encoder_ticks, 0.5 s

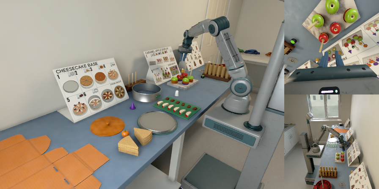R joints -9 28 -41 89 20 54 -4, 604 -212 195, 23 -15 -96, 52 85 -1, 22. Torso joints 481. Base. Camera -162 1148 544, 61 -68 -42, -73 -68 3
1941,2370,1576,3057,2278,2668,2002,22,481,0,0,2048

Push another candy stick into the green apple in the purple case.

1868,2371,1646,3024,2275,2681,1906,22,481,0,0,2048
